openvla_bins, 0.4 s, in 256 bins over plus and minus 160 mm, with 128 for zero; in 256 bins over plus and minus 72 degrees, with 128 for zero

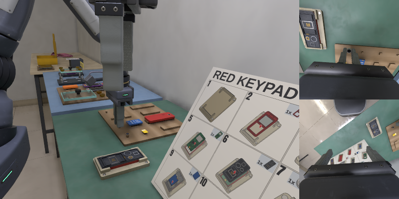R -38 -40 275, -3 95 31, 0 -31 95, 110. L -98 72 662, -3 95 31, -47 -29 83, 15. Base. Camera 336, 3 -95 -31

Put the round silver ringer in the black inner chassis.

128 128 128 128 128 128 255 151 149 65 128 128 128 26 128 128 128
